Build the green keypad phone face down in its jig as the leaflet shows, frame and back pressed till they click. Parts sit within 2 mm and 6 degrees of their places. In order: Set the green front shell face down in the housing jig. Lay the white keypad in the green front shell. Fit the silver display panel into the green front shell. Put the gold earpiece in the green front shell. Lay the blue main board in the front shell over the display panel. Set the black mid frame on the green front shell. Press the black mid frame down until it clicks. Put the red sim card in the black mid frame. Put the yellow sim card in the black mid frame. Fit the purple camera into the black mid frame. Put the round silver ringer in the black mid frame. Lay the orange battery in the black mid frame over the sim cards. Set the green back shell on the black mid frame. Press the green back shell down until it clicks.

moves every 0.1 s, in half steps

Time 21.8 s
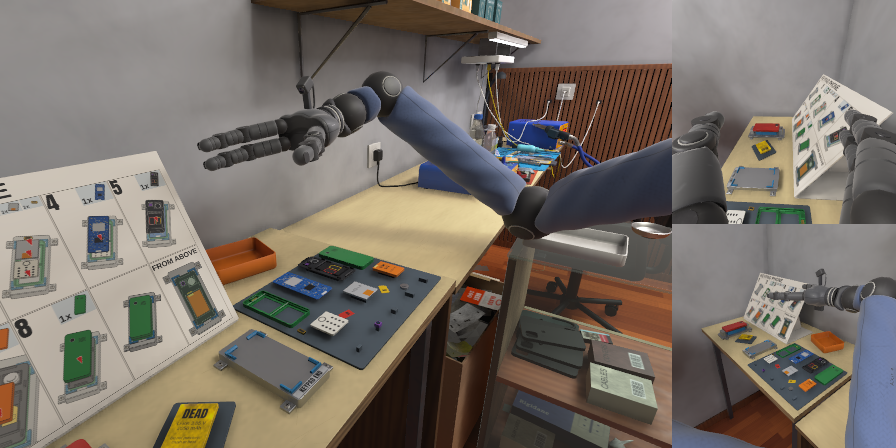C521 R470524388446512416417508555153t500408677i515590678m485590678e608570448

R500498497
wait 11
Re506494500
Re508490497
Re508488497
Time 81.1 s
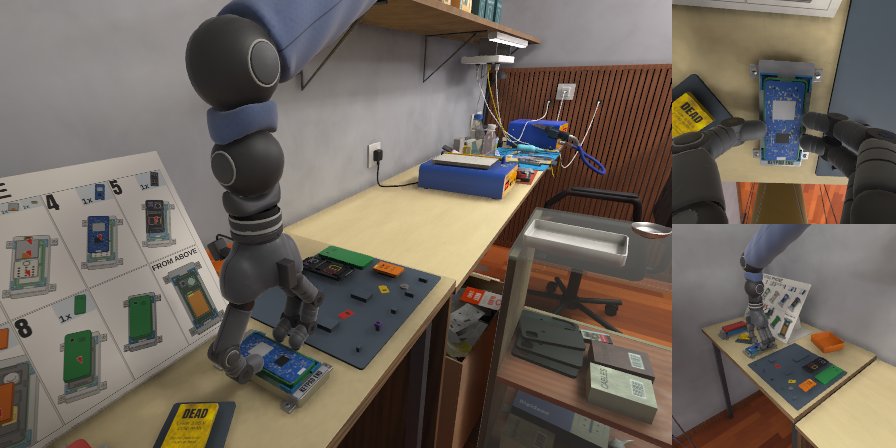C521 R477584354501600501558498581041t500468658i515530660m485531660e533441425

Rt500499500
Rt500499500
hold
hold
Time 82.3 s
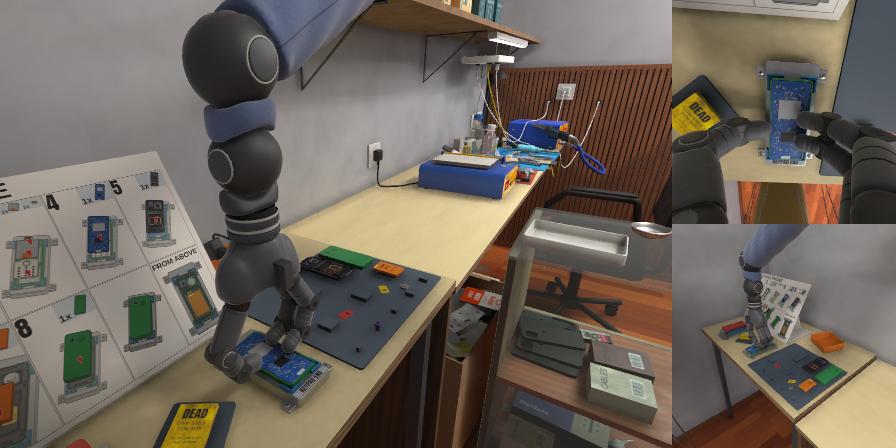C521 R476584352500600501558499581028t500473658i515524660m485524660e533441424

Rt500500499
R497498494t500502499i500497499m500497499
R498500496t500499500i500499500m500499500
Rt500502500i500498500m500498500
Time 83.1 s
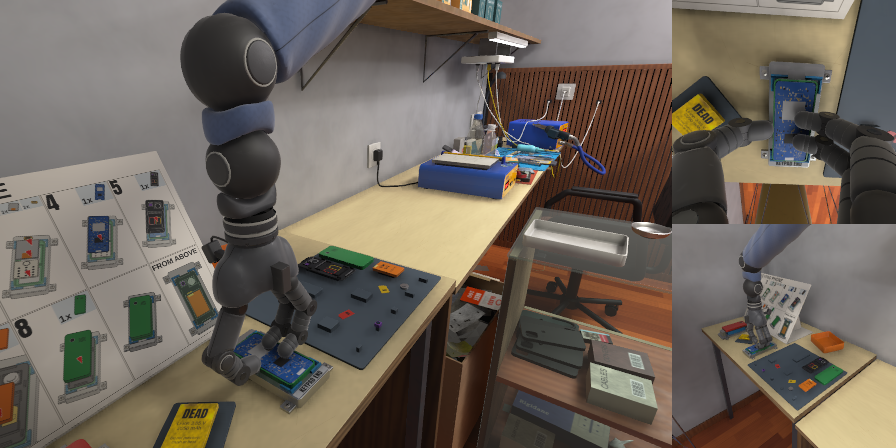C521 R475584351499600501559500581023t500476659i515521660m485522660e532442424

Ri500502500
hold
R500500500
hold
R500500500
R500500500m500501501
hold
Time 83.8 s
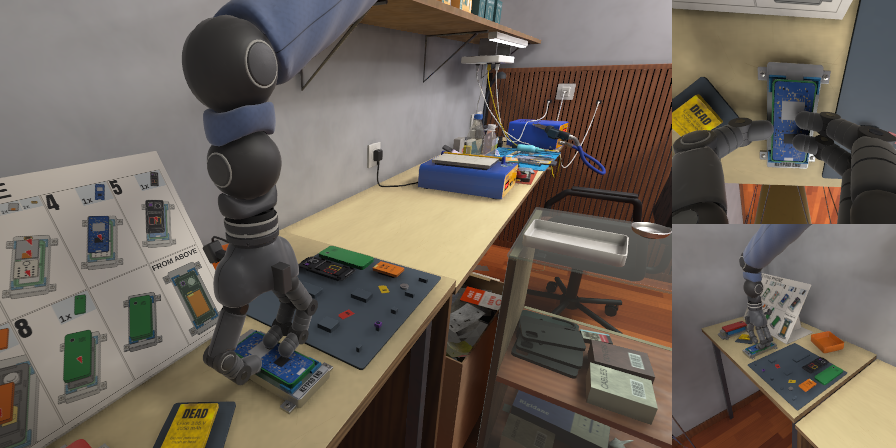C521 R475585352500600501559500581024t500476659i515522660m485522659e532442424

hold
Ri500501501
R501498499m500502501
R501492499
R500488497i500501501
R500488497m500500501
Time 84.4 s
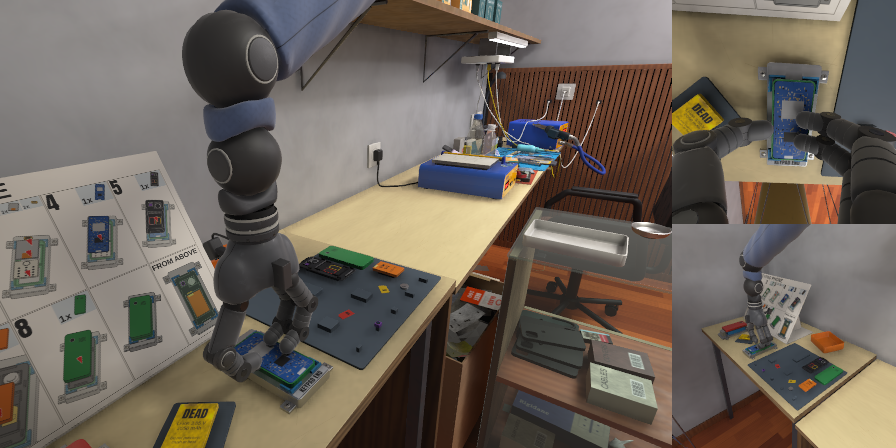C521 R475584352499600501559500581025t500476659i515523660m485523660e533441425

Rt500496500i500504500m500504500
Rt500491500i500509500m500509500
Ri500508499m500508499
hold
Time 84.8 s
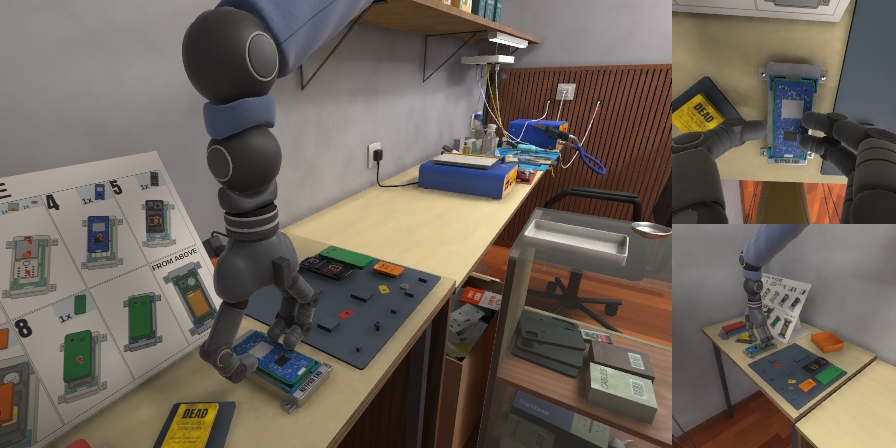C521 R475583352499600500559500581041t500468659i515531660m485531660e533441425

hold
Ri500501500
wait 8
R500492497
R501484501500498503500t500498500i500502500m500502500
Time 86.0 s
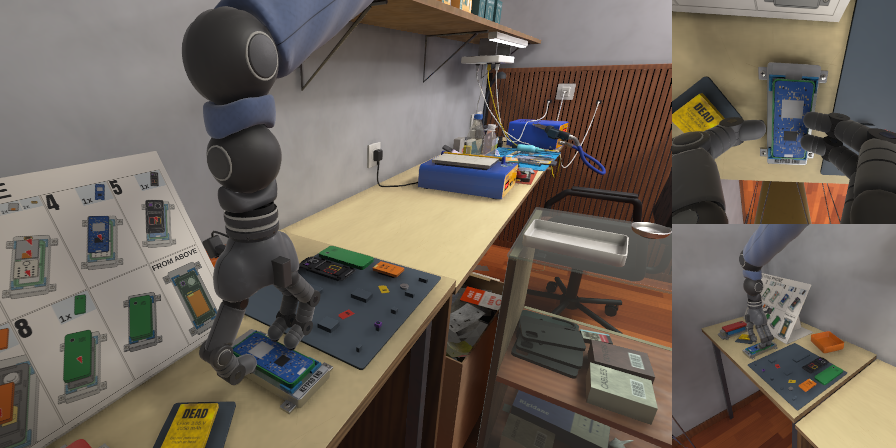C521 R475583352499600500559500581043t500467659i515532660m485532660e533441425

R505472512500498508500
R510468528502500515500t500498500i500502500m500502500
R520472550505500524500
R526482572507500528500
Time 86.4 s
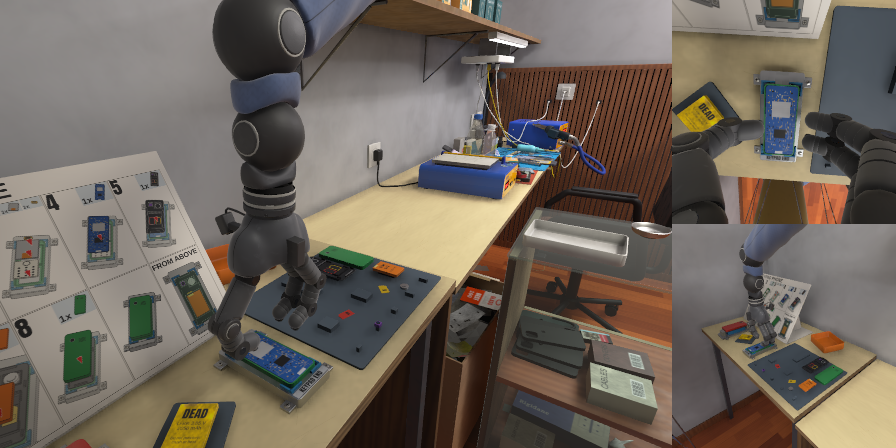C521 R477577358489599502558504581047t500465659i515534660m485534660e540436432

R530486586510500531500e586482572
R532492596511500529500
R532496596513500525500
R529496596512502519500
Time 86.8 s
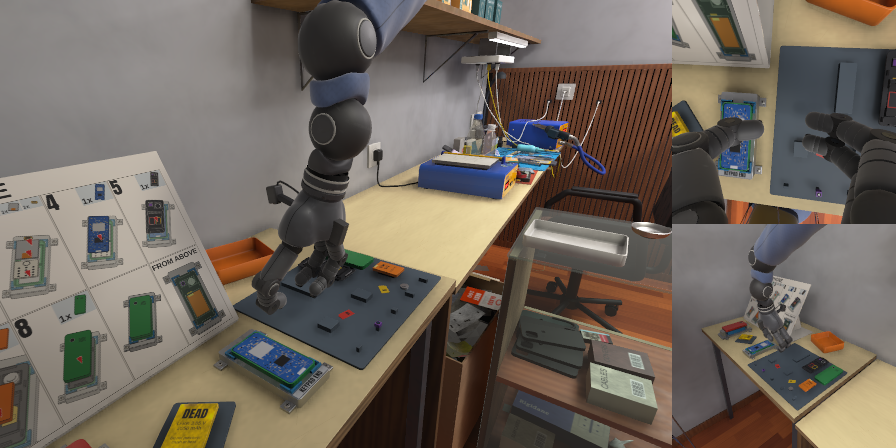C521 R482575378469595509556510582047t500465659i515534660m485534660e558433446

R529498596512502511500
R526500596510502504500e567490539
R526502599507502493500
R525502598501502484500
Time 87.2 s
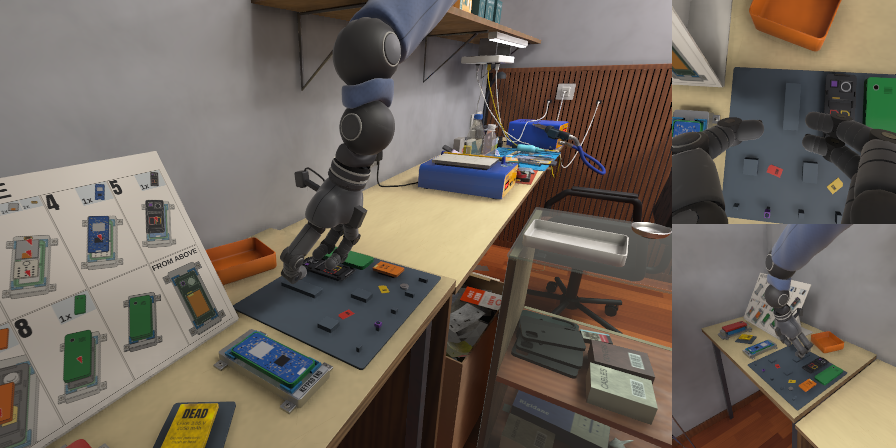C521 R488575399466593516557506582047t500465659i515534660m485534660e573431455

R523508588495500476500
R518512578490500472500
R513520560489500471500e510520507
R506528541489500471500e499542504
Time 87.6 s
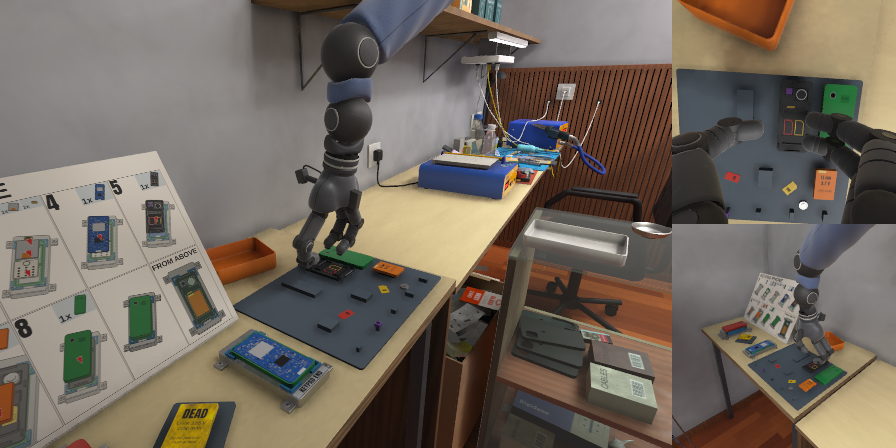C521 R492578415481598511558502582047t500465659i515534660m485534660e579431458

R502526518489500474500e480544495
R500520506489502479500
R499510499494502486500
R500506497497500492500
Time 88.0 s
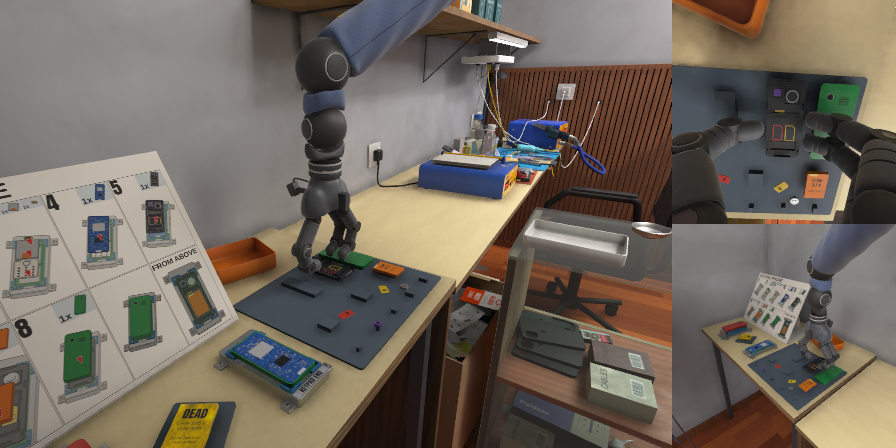C521 R494584419499600502558499581047t500465659i515534660m485534660e576437457

hold
hold
R500498497
hold
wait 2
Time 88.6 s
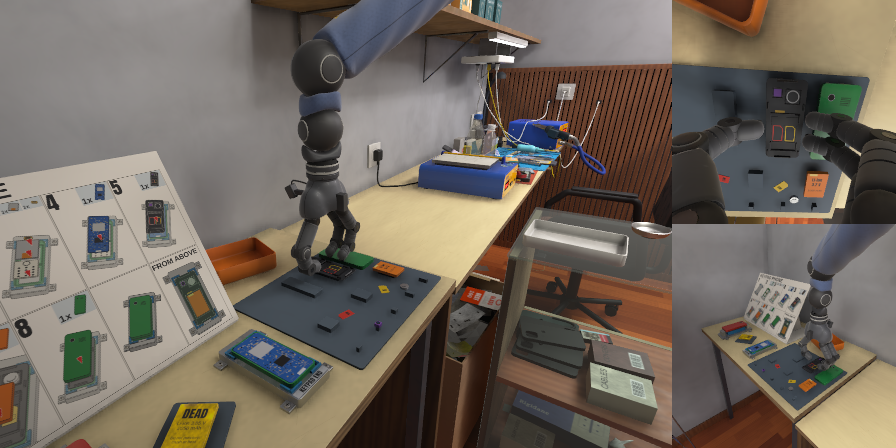C521 R493585419500600502558498582047t500465659i515534660m485534660e575437456

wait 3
R500500497
R500504497
R500508497
R501508499
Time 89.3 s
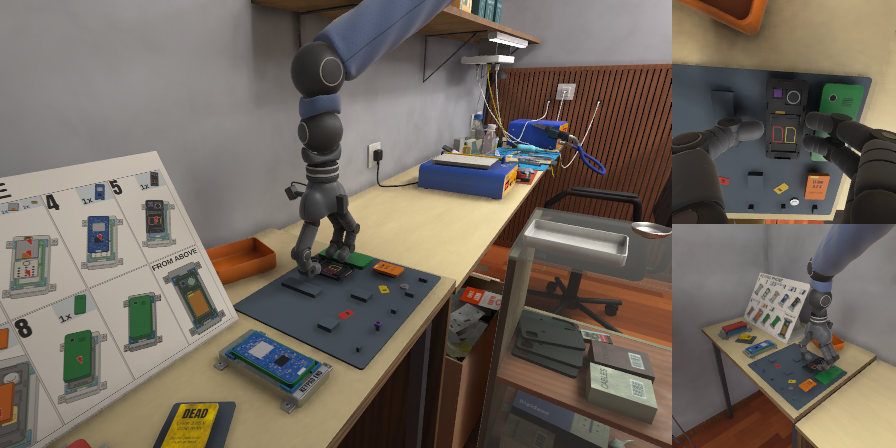C521 R493585419500600502558498582047t500465659i515534660m485534660e574438456

R501504499
hold
R500498497
Rt500503500i500496500m500496500
Rt500504500i500495500m500495500
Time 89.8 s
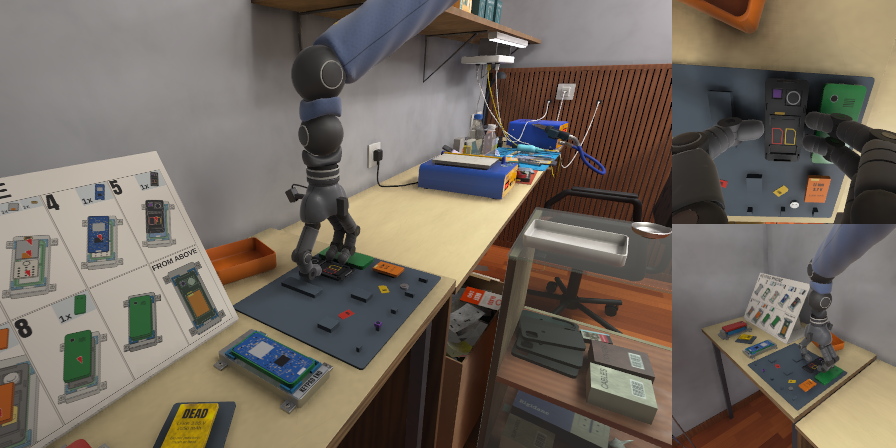C521 R494587419500600502558498582046t500465659i515533660m485533660e574439456

hold
Ri500499500m500499500
Rt500504498
Rm500499499
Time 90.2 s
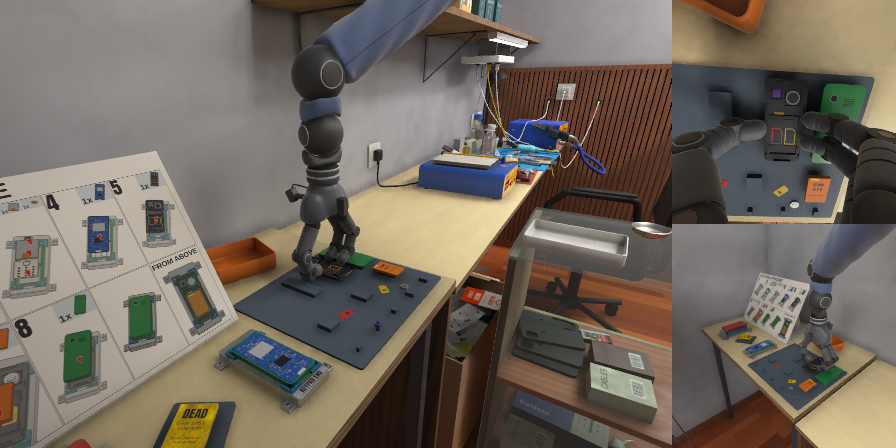C521 R494587419500600502558498582042t500467659i515531660m485531660e574439456

Rt500504499i500498499
Rm500498499
hold
hold
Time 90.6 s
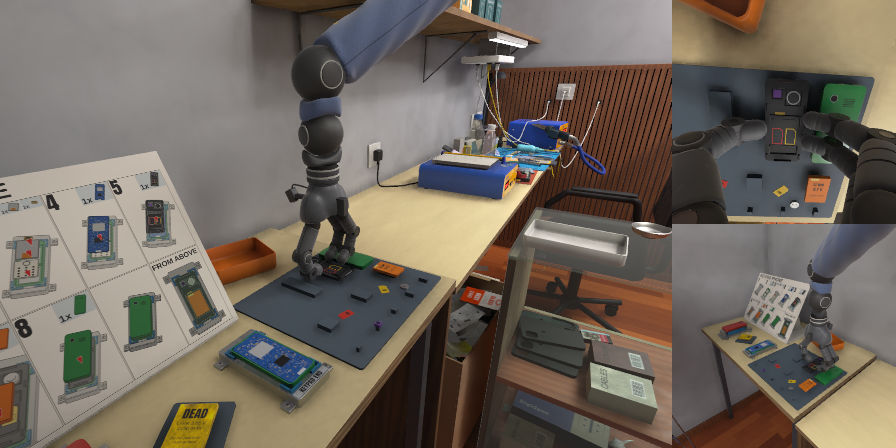C521 R494587419500600502558498582042t500468659i515532660m485532660e574439456

R500492497
R500482497
R498466493
R496454483
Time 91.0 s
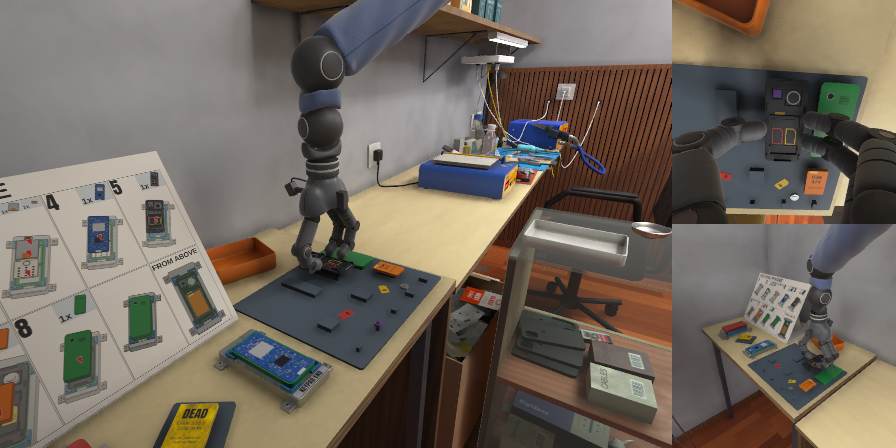C521 R493583419500600502558498582042t500468659i515532660m485532660e575437457

R489454458
R484462431
R476472411
R472480399
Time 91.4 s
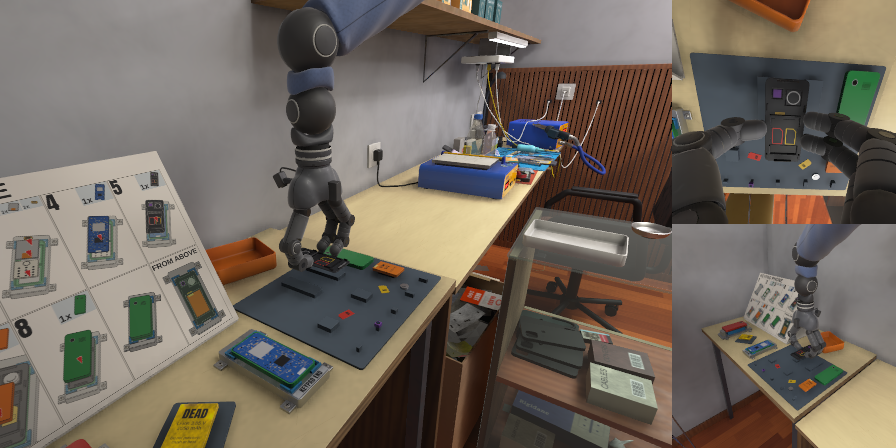C521 R490576407500600502558498582042t500468659i515532660m485532660e569433453

R473488395e437500462
R473492395
R474496398
R473498395
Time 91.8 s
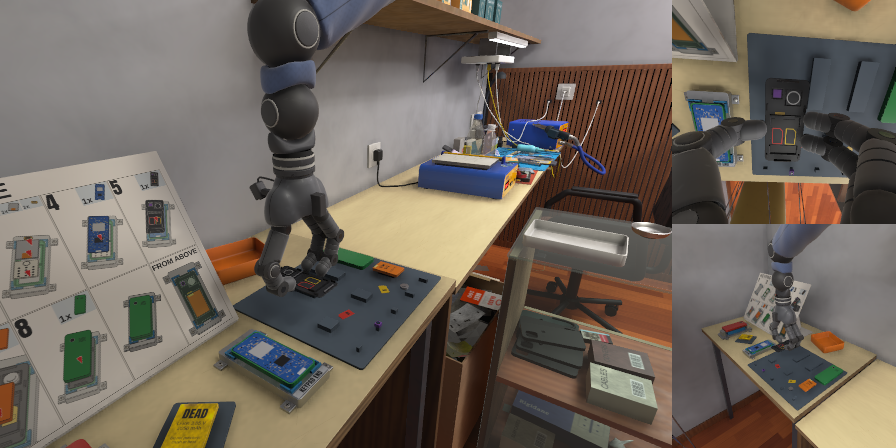C521 R484574383500600502558498581042t500468659i515532660m485532660e556434444

R473502395
R475504396
R477508403
R477510415
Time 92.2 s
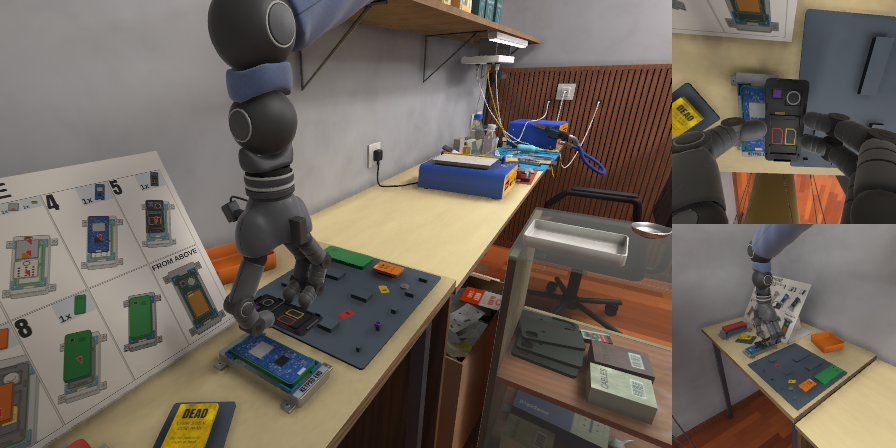C521 R479575362500600502558498582042t500468659i515532660m485532660e542437434

R482518433
R488522454
R494524473
R499520489
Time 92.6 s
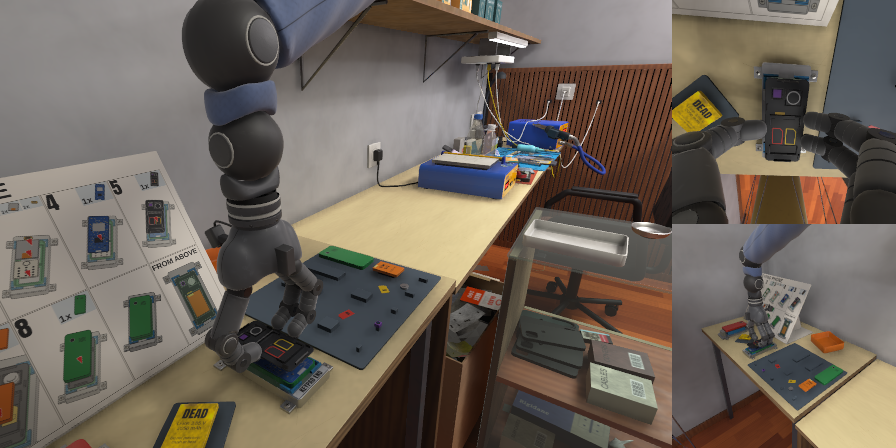C521 R476580354501600502558498581042t500468659i515532660m485532660e535442427

R501512496
R500506497
hold
hold
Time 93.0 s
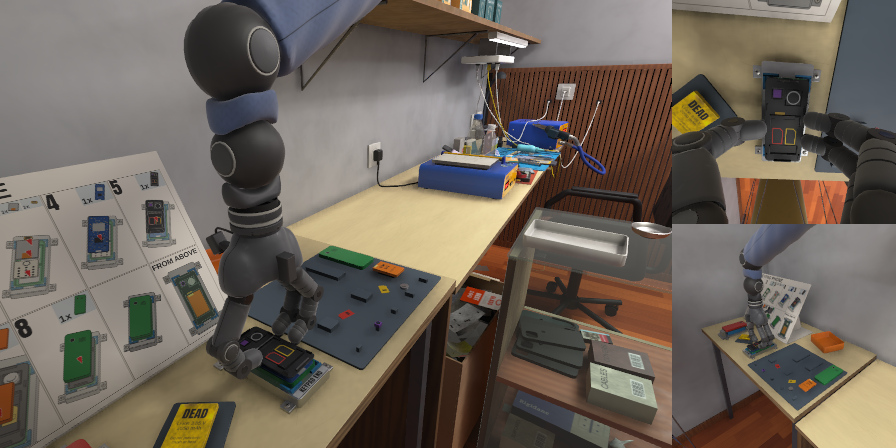C521 R476582353500600502558498582042t500468659i515532660m485532660e535444427

hold
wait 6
R500500497
R500502497
R500504497e497500497
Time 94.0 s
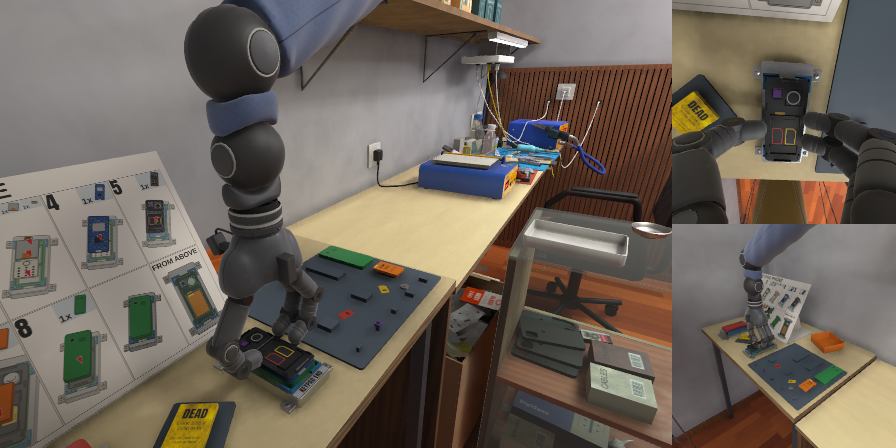C521 R476582353500600502558499582042t500468659i515532660m485532660e535444427

R500504497
R499504499
R501504499
R501500499
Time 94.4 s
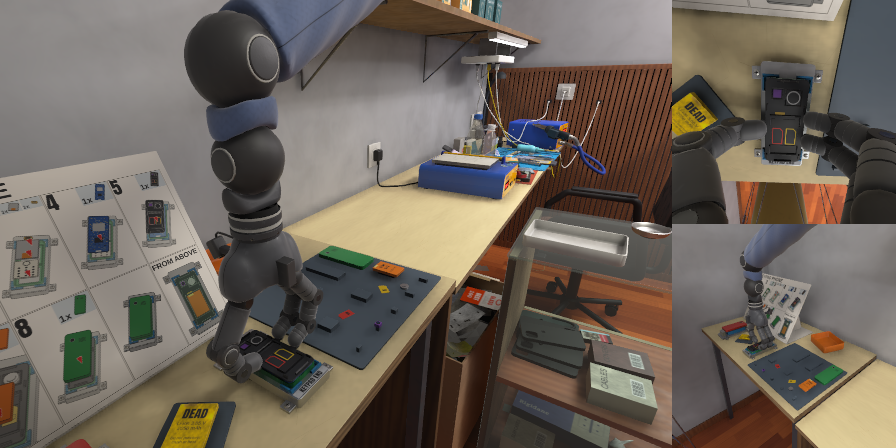C521 R476584353500600502558499582042t500468659i515532660m485532660e534444426

R501500499
R500500497503500500500
R500498497t500502499i500498499
Rt500501500i500499500m500499500
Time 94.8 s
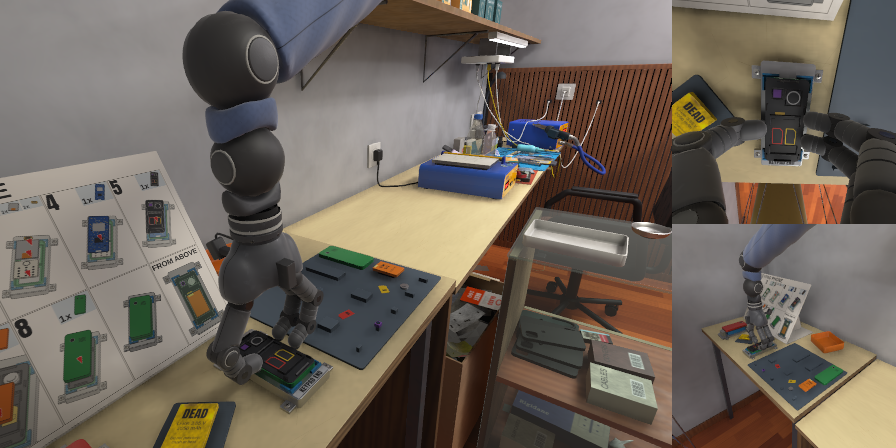C521 R476584353500600503558498582042t500468659i515532660m485532660e533444426

Rt500499500i500501500m500501500
Rt500498500i500503500m500503500
Rt500497500
Ri500502500m500502500
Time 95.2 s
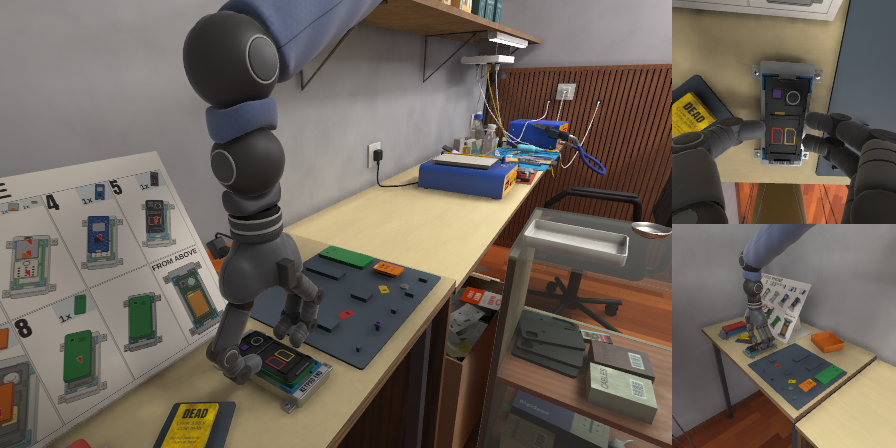C521 R476584353500600503558498582047t500465659i515534660m485534660e534444426

hold
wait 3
R501494499
R501492499
R500490497
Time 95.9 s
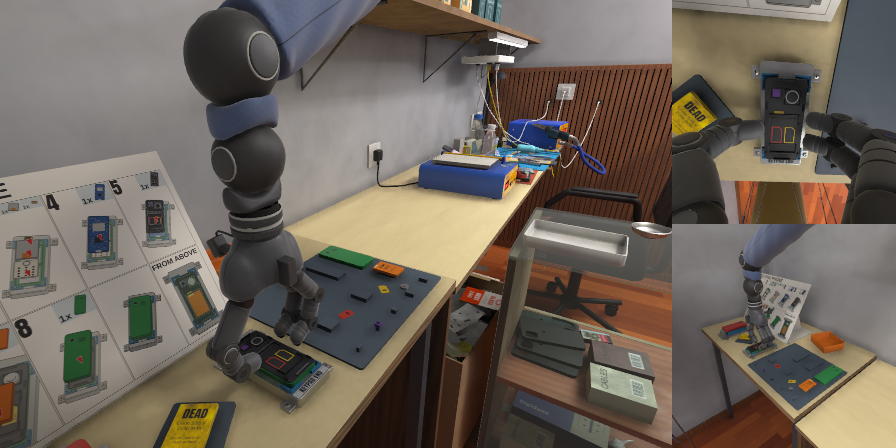C521 R477583353500600503558498582047t500465659i515534660m485534660e534444426

R500490497t500503500i500496500m500496500
Rt500511500i500488500m500488500
R499496499499500501500
Rt500505500i500495500m500495500
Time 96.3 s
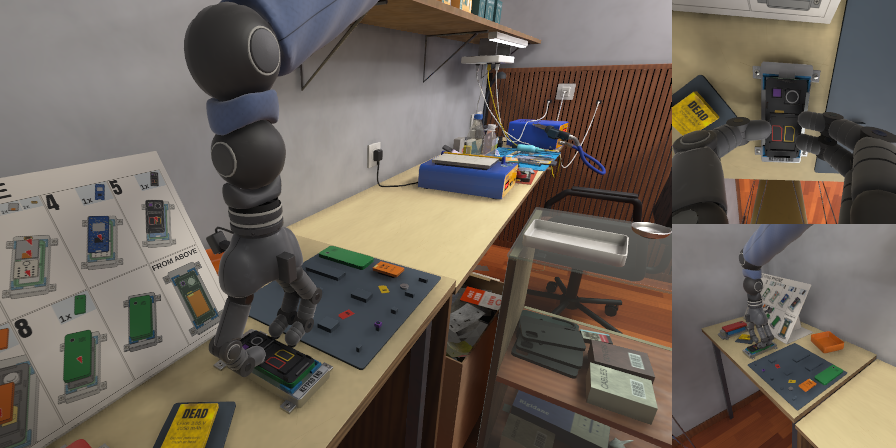C521 R476582354500600502558498582028t500474659i515524660m485524660e534443426

R500498497497500500500t500502500i500497500m500497500
hold
Rt500497499i500499500m500499500
Rt500501498i500496499m500496499
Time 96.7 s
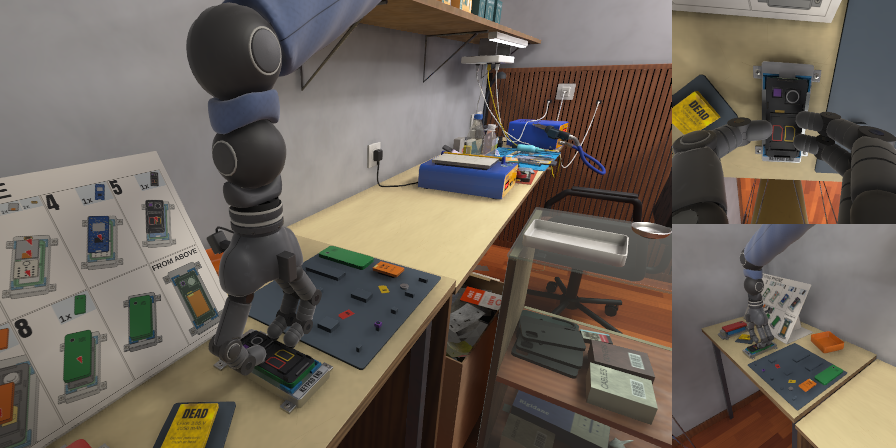C521 R476582353500600501558499582027t500474659i515523660m485523660e535443427

R500498497499500501500t500501500i500499500m500499500
Rt500503499i500498499m500498499
Rt500501500i500501500m500501500
R500500500
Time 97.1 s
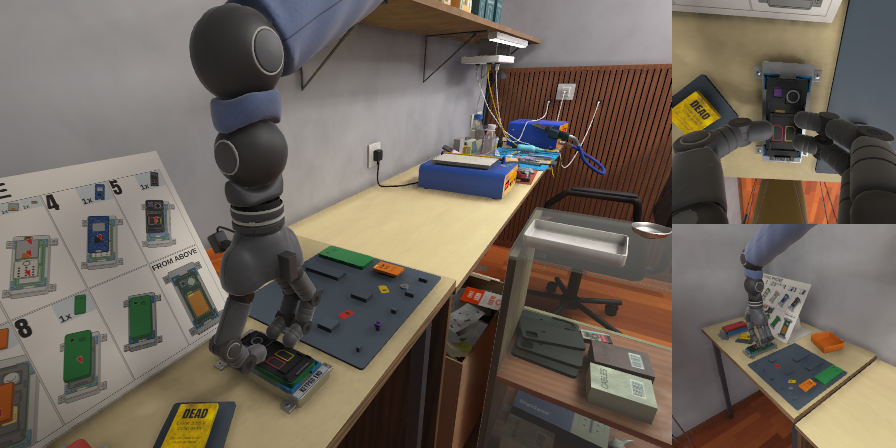C521 R476582353499600500558500582023t500476658i515521660m485521660e536444428

R500504500
R500506497
R500508497
R500510497
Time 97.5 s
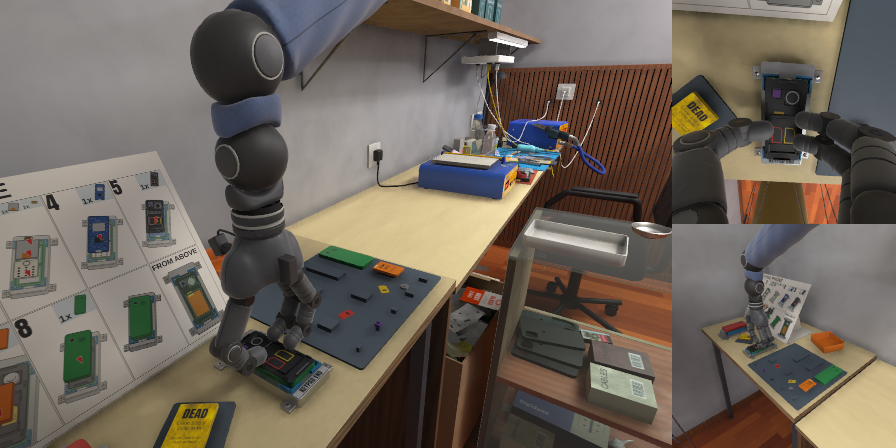C521 R476583354499600500558500582024t500476658i515522659m485522660e536444428

R500512497t500500501i500501501
R500516497
R500520497t500500502i500501502
R501522499t500499502i500502502
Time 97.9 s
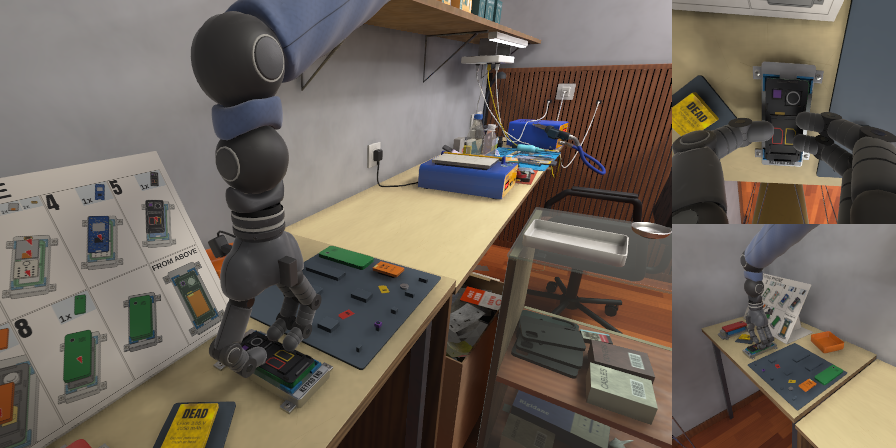C521 R476584353499600501558500582024t500477657i515523658m485522660e535445428

R501526499t500501501i500499502m500498500
Rt500504500i500497501m500496499
Rt500507499i500494500m500493498
Rt500508498i500493500m500493497
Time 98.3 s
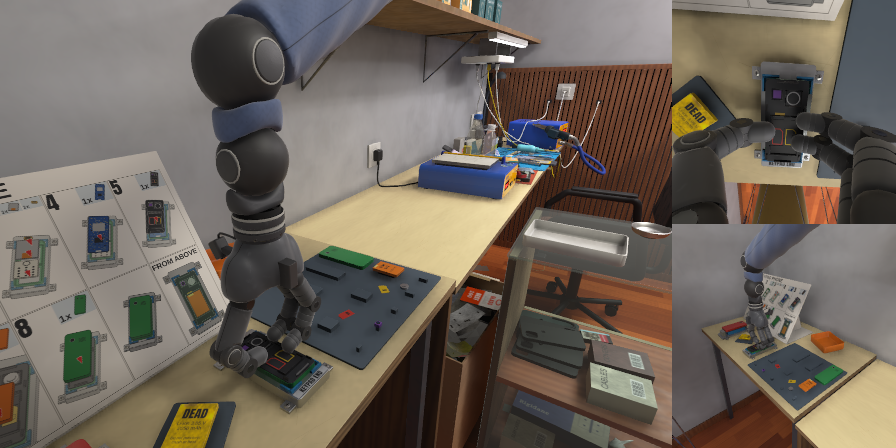C521 R476584353499600501558500582020t500479655i515523656m485518658e535446427

R501522499t500507499
Rt500505500i500494501m500498499
Rt500501502i500495502m500501501
R498516496t500498504i500497504m500502502
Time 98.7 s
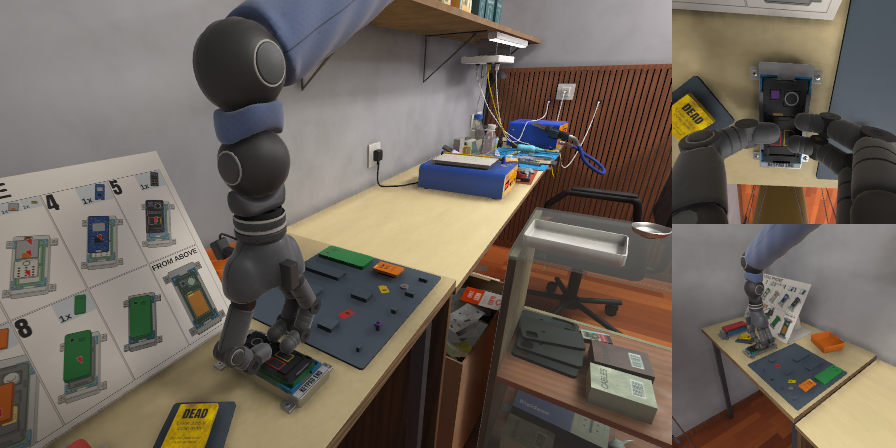C521 R476585354498600501558500581012t500484653i515521655m485515656e535446428

R500508494t500497504i500499504m500504502
R500500494t500493505i500501505m500507503
R500492494t500491505i500503505m500508503
R500486494t500491504i500504504
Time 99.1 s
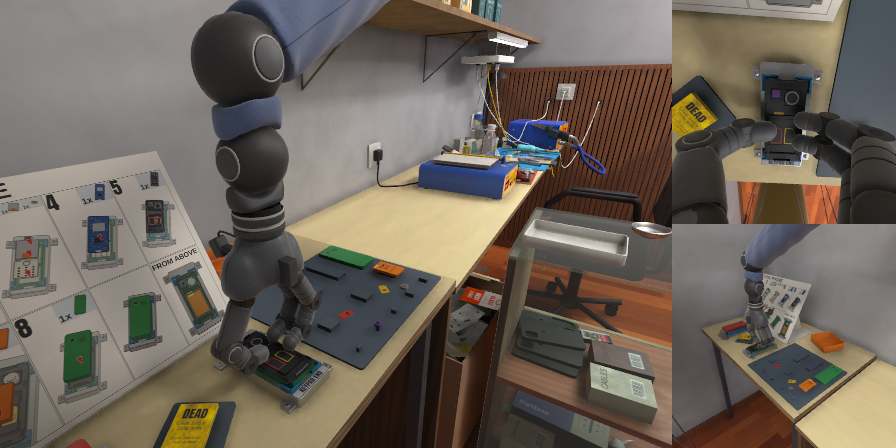C521 R476583354499600501558500582022t500478658i515522659m485522660e535445428

R500482497t500492503i500504503
R503480500500498503500t500503501i500497501m500496500
R509472505502490510500t500506499i500498499m500498499
R520468513504480517500t500512496i500493497m500494498
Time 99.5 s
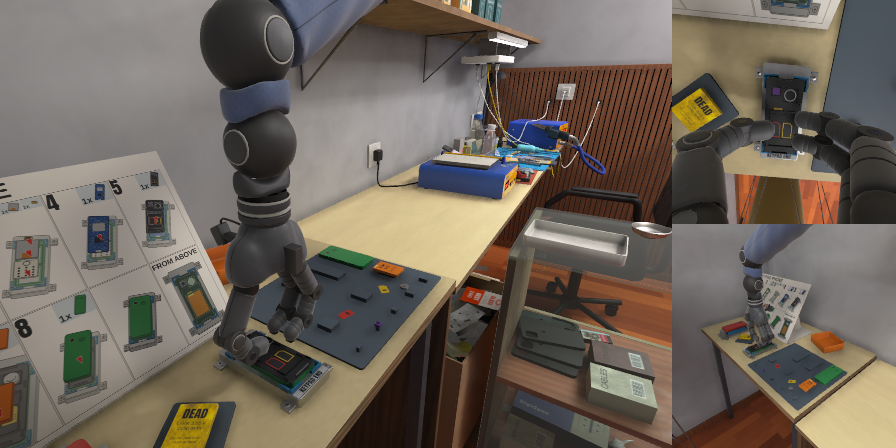C521 R477579355494600501554502584020t500479658i515521660m485521659e537442430

R537472531508464524500t500502499i500498499m500499500
R552482547514452526500t500505497i500494498m500495498
R561490558518444525500t500498502i500499501m500499501e571466556
R564496563522440520500t500502499i500497499m500497499
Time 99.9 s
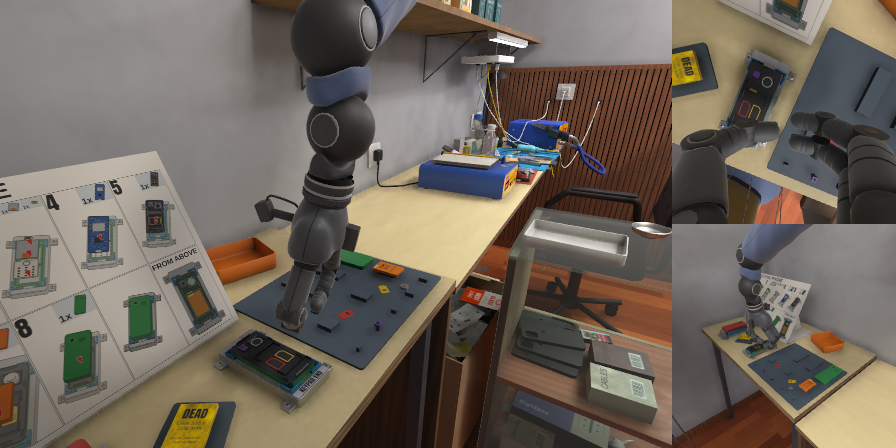C521 R488575365475597506520499598012t500483657i515517659m485517659e549434440

R564500563523438510500t500497502i500502501m500502501
R561506563523440499500i500501501m500501501
R555518558518440486500
R545526549513440477500e531484517
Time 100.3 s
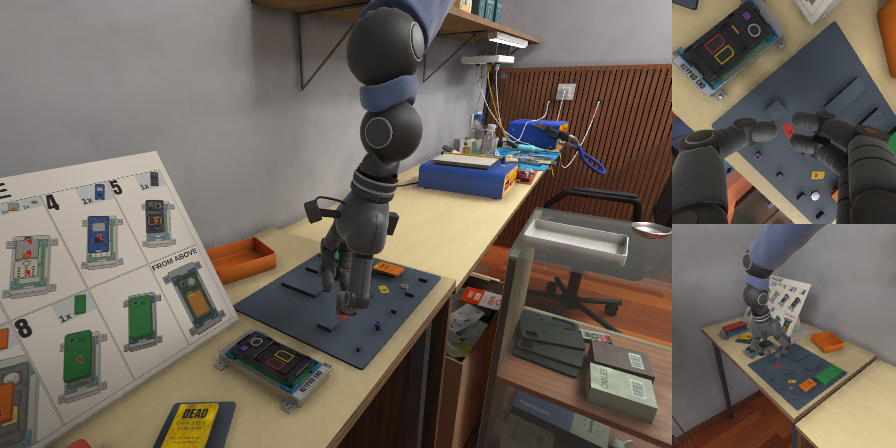C521 R500578379474596508476485596015t500481658i515518660m485518660e562430448

R527534533507440471500e503488500
R511536515501444469500
R500532503496456469500
R497520500494472473500
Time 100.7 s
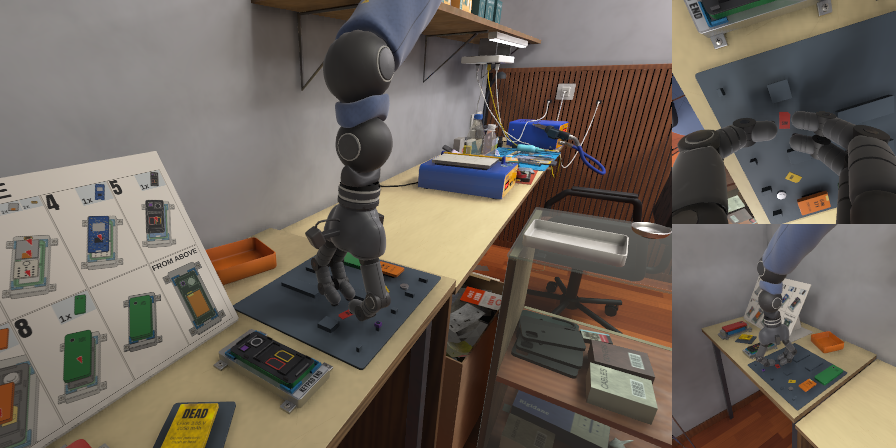C521 R503585382493600502441494581015t500480658i515518660m485518660e560428446

R499510499496486483500
R499504499497496492500
R501502499
hold
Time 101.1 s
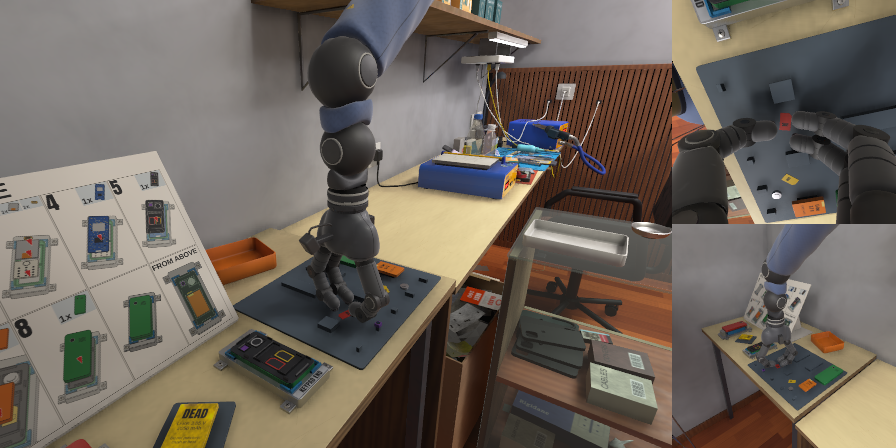C521 R503587382499600500438499579015t500480658i515518660m485518660e557429445

hold
hold
hold
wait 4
R499502499501500499500
